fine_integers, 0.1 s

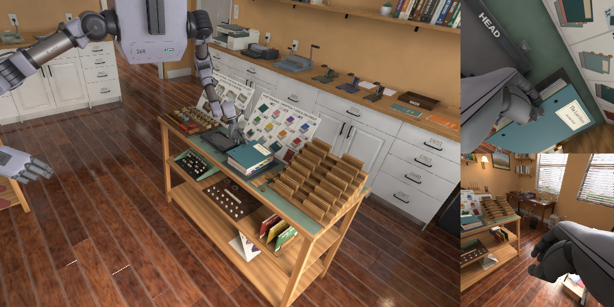R 420 -479 307, -19 49 -85, 81 57 15, 14, tips 15 32 125, 22 62 125, 5 61 126, -11 40 66, -27 37 60. L 229 431 67, 92 21 -34, 33 8 94, 0, tips 15 -40 124, 21 -54 125, 5 -54 126, -12 -43 56, -28 -40 50. Base. Camera 1247 -357 867, -68 46 -56, 51 86 8
41963,-47888,30696,-11933,-24072,-5199,1405,1493,3233,12460,2176,6180,12541,500,6095,12559,-1134,4035,6554,-2700,3743,5989,22892,43109,6731,13167,16496,11547,0,1452,-4001,12382,2105,-5430,12542,500,-5439,12564,-1176,-4265,5569,-2771,-3992,5036,0,0,0

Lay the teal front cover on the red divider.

41951,-47889,30698,-11934,-24071,-5198,1393,1491,3213,12465,2170,6223,12565,500,6100,12557,-1151,4032,6563,-2701,3742,5997,22866,43084,6699,13146,16516,11539,134,1446,-3856,12388,2112,-5541,12466,500,-5550,12491,-1165,-4269,5562,-2729,-3917,5089,15,7,1
